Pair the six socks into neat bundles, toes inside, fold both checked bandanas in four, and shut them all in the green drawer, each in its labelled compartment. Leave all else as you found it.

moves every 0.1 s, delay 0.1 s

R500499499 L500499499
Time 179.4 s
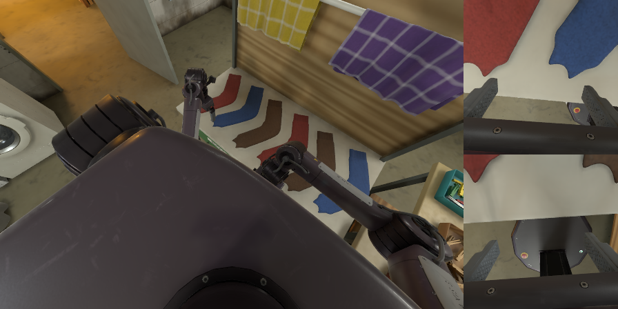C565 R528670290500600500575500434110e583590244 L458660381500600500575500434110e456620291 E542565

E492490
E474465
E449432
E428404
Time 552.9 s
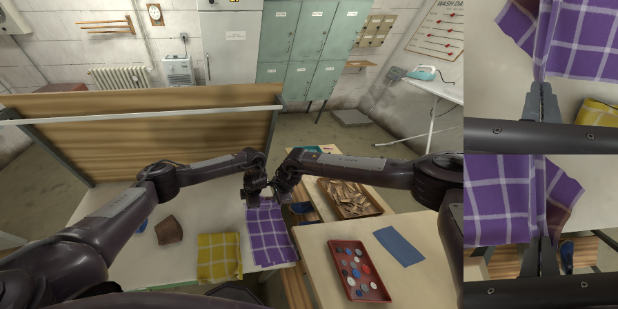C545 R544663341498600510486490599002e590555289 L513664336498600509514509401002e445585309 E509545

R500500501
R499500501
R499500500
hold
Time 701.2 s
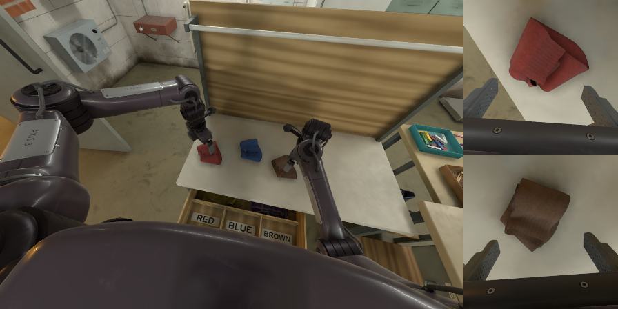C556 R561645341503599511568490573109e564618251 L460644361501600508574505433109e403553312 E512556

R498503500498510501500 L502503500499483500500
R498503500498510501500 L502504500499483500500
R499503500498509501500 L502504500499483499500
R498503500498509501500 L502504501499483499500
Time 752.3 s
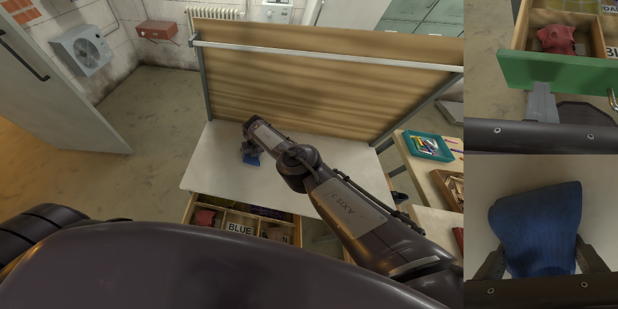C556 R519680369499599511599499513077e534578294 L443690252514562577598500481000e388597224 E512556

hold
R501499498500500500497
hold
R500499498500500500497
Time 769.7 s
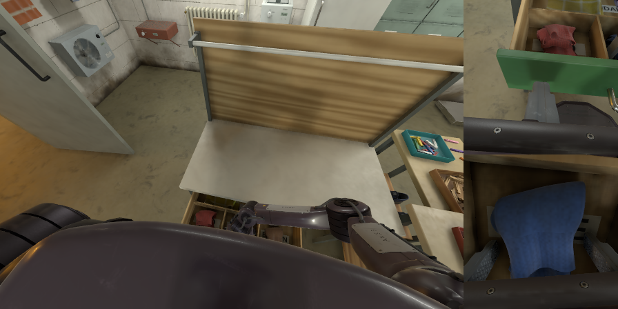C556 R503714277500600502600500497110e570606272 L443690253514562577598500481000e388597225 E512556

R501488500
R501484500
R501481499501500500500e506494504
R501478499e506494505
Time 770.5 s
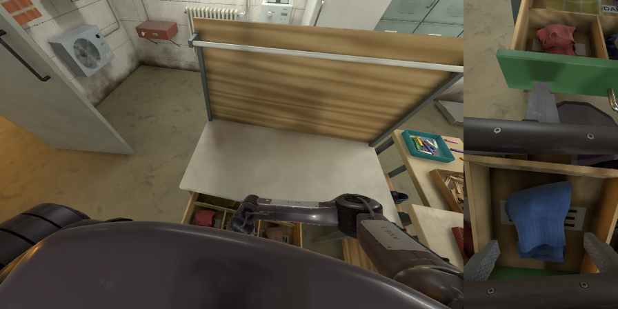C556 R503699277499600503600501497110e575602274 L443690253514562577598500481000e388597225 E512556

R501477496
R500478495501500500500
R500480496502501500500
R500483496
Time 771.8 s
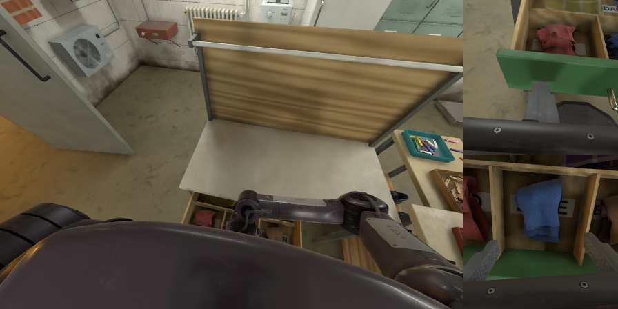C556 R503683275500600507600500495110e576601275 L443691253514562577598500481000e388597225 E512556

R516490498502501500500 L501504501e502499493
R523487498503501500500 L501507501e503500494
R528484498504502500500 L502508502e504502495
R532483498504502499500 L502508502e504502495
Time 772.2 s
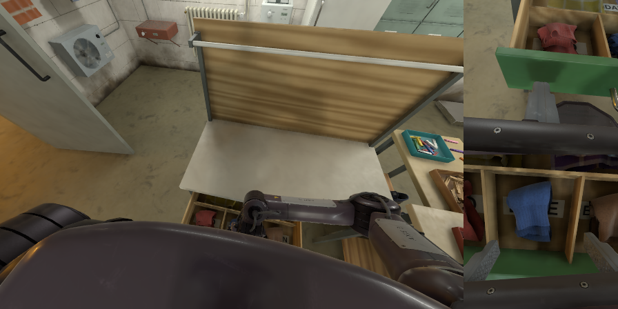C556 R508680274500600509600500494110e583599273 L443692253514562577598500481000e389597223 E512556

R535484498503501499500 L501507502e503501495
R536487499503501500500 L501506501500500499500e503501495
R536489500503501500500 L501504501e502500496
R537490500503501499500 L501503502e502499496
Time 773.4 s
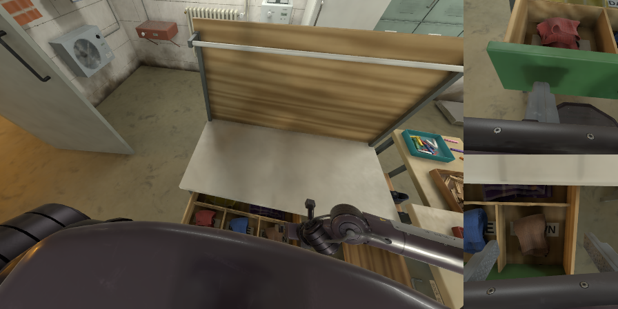C556 R554665276502597522600500490110e622568239 L443698257515561578598500481000e391598219 E512556

R506499499
hold
hold
hold
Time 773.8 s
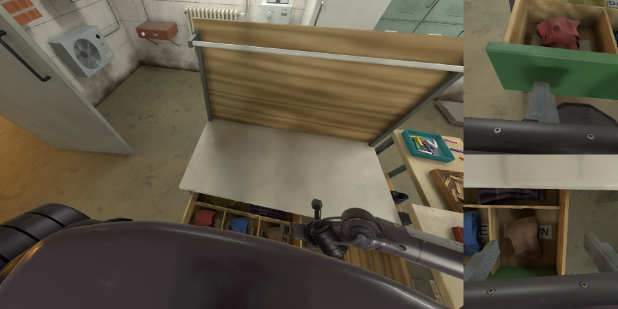C556 R558664276503597524600500490110e623565235 L443698257515561578598500481000e391598219 E512556

hold
hold
R498500500
hold
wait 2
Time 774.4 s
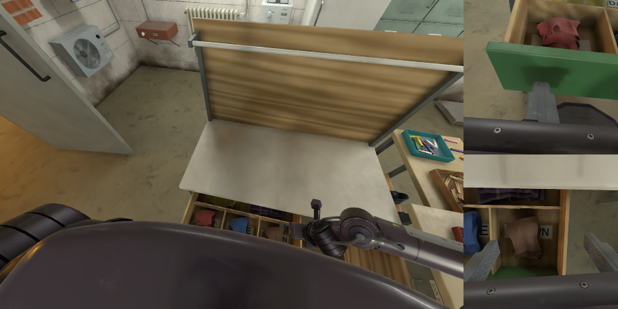C556 R557664276503597524600500490110e623566235 L443698257515561578598500481000e391598219 E512556

L500500500
L500500501
L500500502
L500500503
L500500505
L501500506
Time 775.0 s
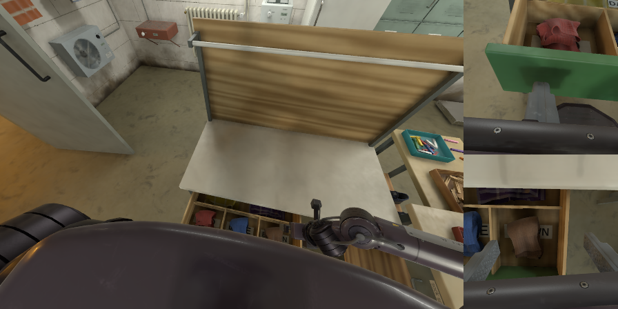C556 R557664276503597524600500490110e623566235 L443698258515561578598500481000e391598220 E512556

L501500507
L501500508500500501500
L501500510
L502500512
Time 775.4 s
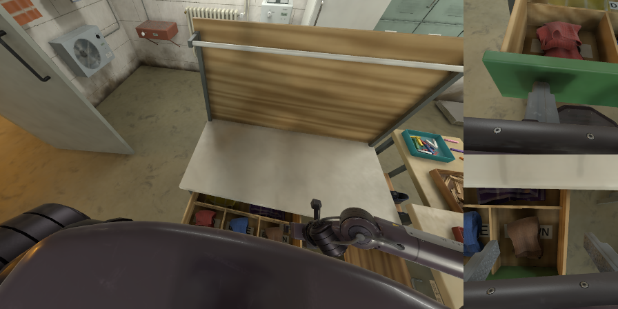C556 R557664276503597524600500490110e623566235 L444698261514562577598500482000e390598221 E512556

L503500517
L504500523
L505500526
L505500527
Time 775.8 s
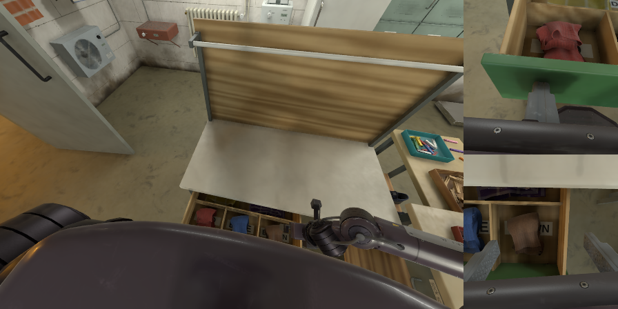C556 R557664276503597524600500490110e623566236 L445699265514562577598501481000e390598224 E512556

L505500527
L505500527
L505500527
L505500527
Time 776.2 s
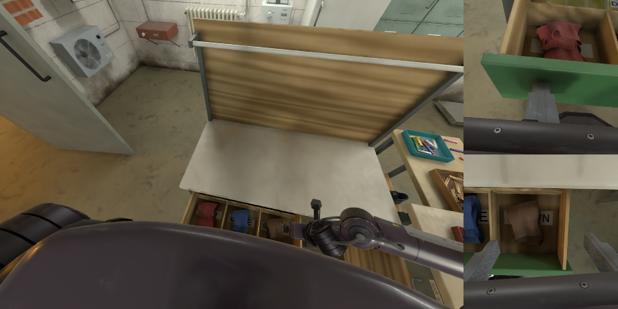C556 R557664276503597524600500490110e623566236 L446699273514563577598501481000e389599226 E512556

L505500527
L504500527
L504500527
L504500527
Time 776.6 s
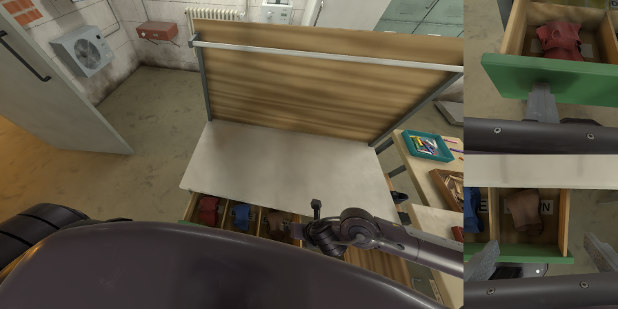C556 R557664276503597524600500490110e623566236 L448699280514563577598501481000e389600229 E512556

L504500527
L504500527e502506512
L504500527
L504500527
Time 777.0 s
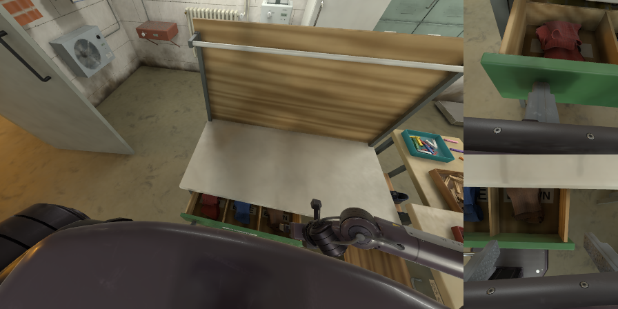C556 R557664276503597524600500490110e623566236 L449699288514562577598501481000e389601232 E512556

L504499526
R500500501 L504499526
L504499527
L504499527
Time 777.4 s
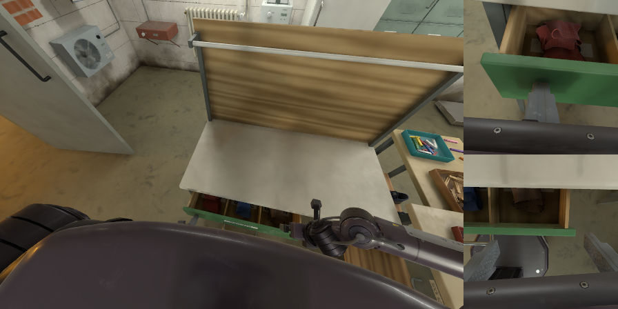C556 R557664276503597524600500490110e623566236 L451699295515563577598501481000e389602235 E512556

L504499527
L504499526
L504499525
L503499523
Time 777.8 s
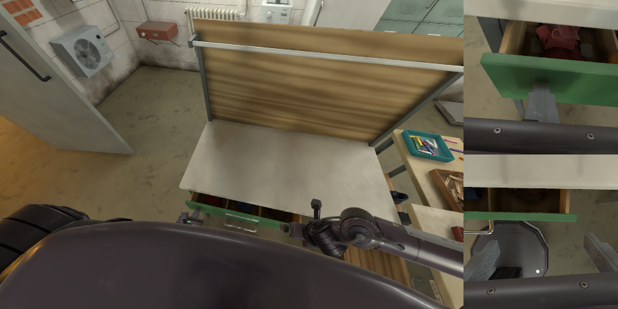C556 R557664276503597524600500490110e623566236 L452699302515563577598501481000e390604237 E512556

L503499521
L502499519
L501499516
L501499513
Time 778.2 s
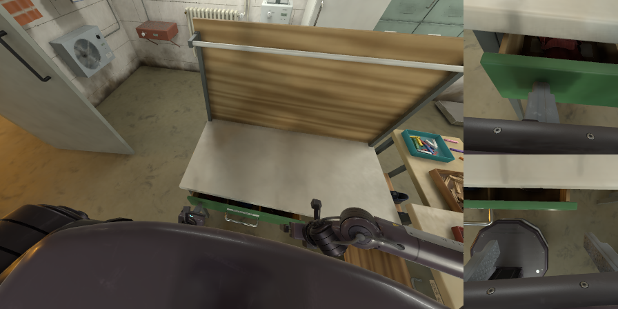C556 R557664276503597524600500490110e623566236 L454699308515563577598501481000e391605239 E512556

hold
hold
hold
L500499510
L500499511
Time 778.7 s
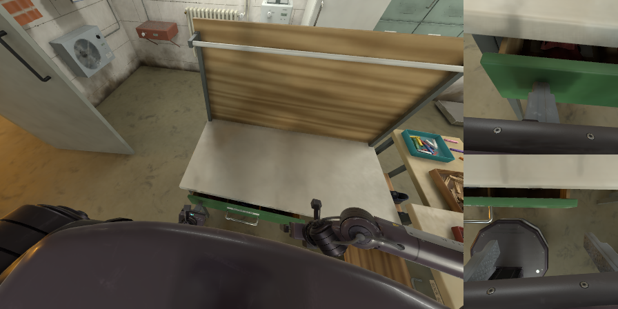C556 R557664276503597524600500490110e623566236 L454699309515563577598501481000e391605240 E512556

L500499512
L501499512
L501499513
L501499513
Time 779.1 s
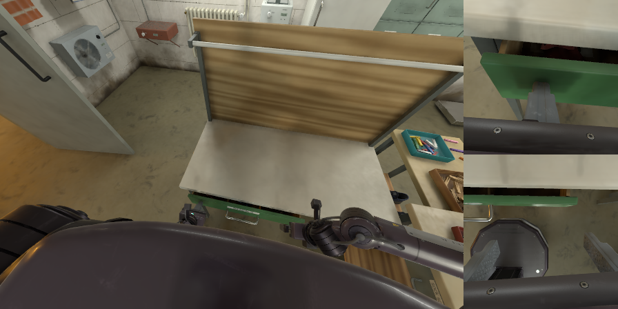C556 R557664276503597524600500490110e623566236 L454699310515563577598501481000e391605240 E512556

L500499512
L500499512
L500499512
L500499512
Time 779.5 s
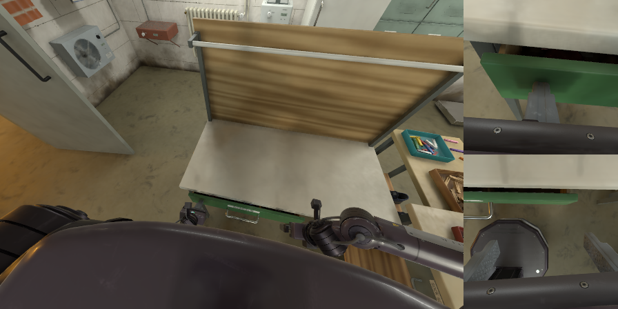C556 R557664276503597524600500490110e623566236 L454699312515563577598500481000e391605241 E512556

L500499512
L500499512
L500499512
L500499512
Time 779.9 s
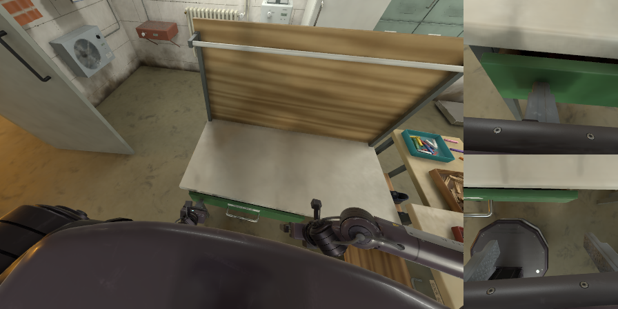C556 R557664276503597524600500490110e623566236 L455699313515563577598500481000e391606241 E512556

L500499513
L500499513
L500499513
L500499512
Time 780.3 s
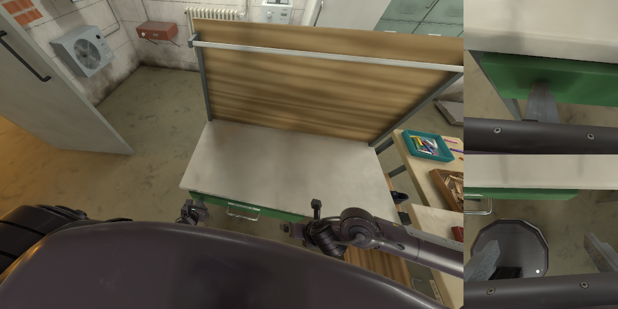C556 R557664276503597524600500490110e623566236 L455699315515563577598500481000e392606242 E512556

L500499512
L500499512
L500499513
L500499512
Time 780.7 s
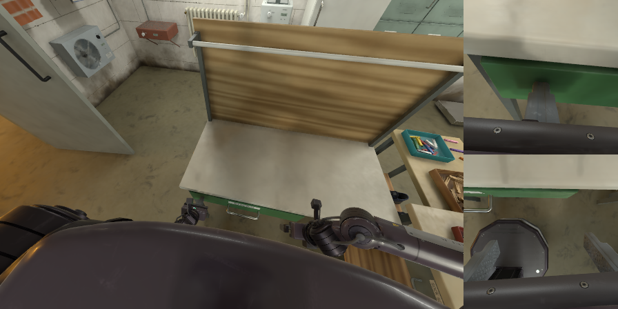C556 R557664276503597524600500490110e623566236 L455699316515563577598500481000e392606242 E512556

L500499512
L500499512
L500499513e502502507
L500499512
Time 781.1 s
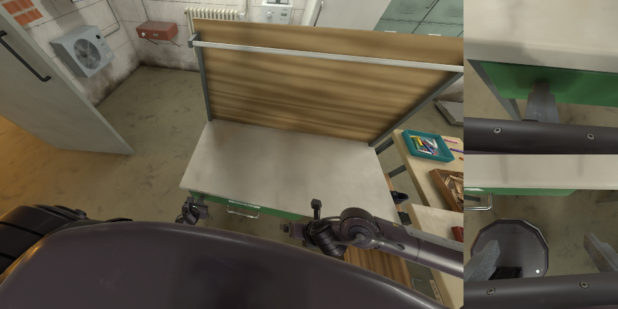C556 R557664276503597524600500490110e623566236 L456699318515563577598500481000e392607243 E512556

L500499513
L500499515
L501499516
L501499518
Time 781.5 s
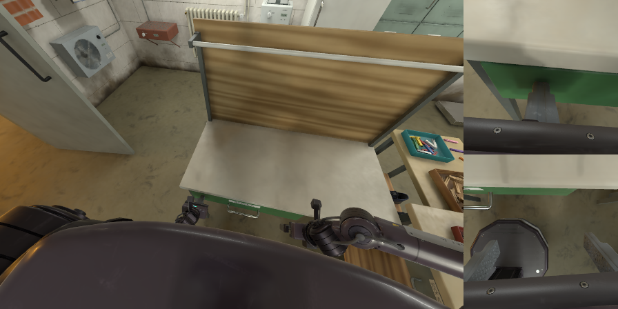C556 R557664276503597524600500490110e623566236 L456699318515563576598501481000e392607245 E512556

L501499519
L499500502501500500500
hold
hold
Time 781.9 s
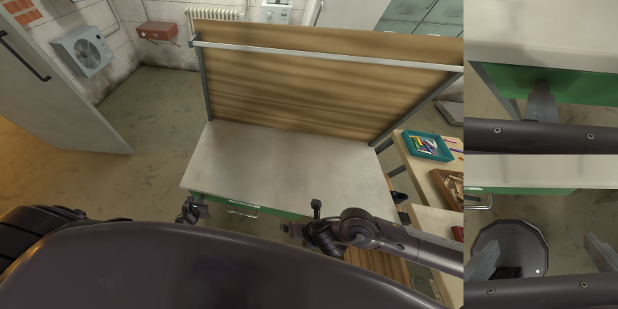C556 R557664276503597524600500490110e623566236 L456699318515563577598501481000e392607243 E512556

hold
hold
hold
L498498501502499499540
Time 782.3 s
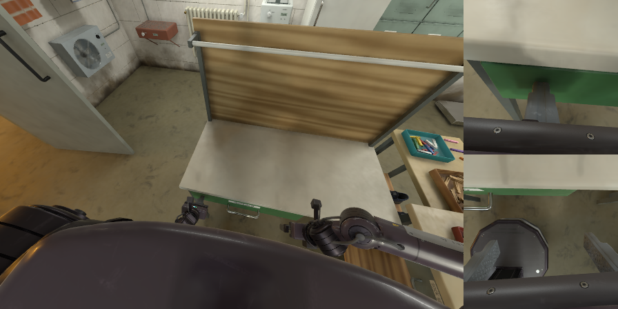C556 R557664276503597524600500490110e623566235 L456699317515563577598501481000e392607243 E512556

L498497498502499499540
L497497492501499499540
L497497485500499499540
L496495480500500500540
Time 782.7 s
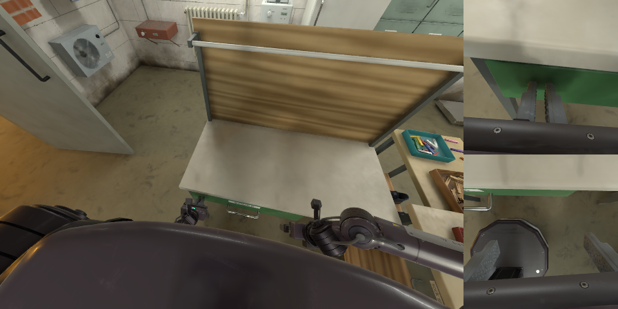C556 R557664276503597524600500490110e623566235 L455698315514561578598500482018e392606241 E512556

L495493477500500500540
L494492475499500500540
L494490475498499500540
L493488474498499500540
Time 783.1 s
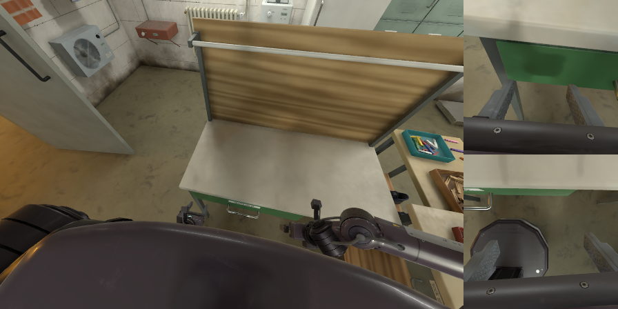C556 R557664276503597524600500490110e623566235 L452695305514562577598500482075e389603238 E512556

L493488472497500501528
L493487471496500501500
L493487471496500500500e488486498
L494489474497500500500
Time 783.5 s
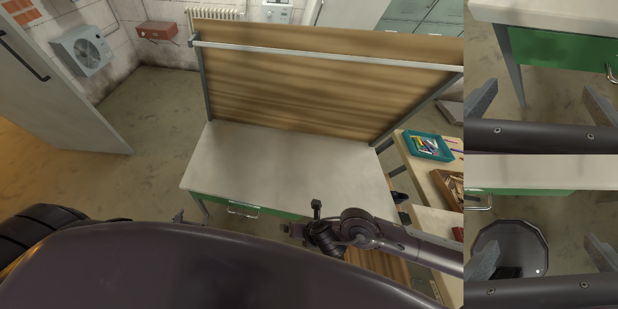C556 R557664276503597524600500490110e623566235 L450689293513567573598499483110e384597234 E512556

L495491479498500501500
L496493485498500501500
L497495490
hold
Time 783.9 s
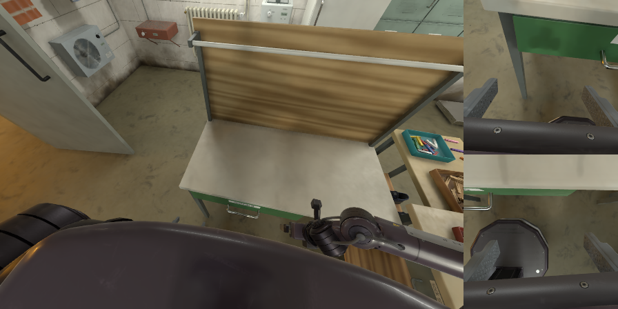C556 R557664276503597524600500490110e623566235 L448685285513569571598500483110e380592233 E512556

hold
L500500499
hold
hold
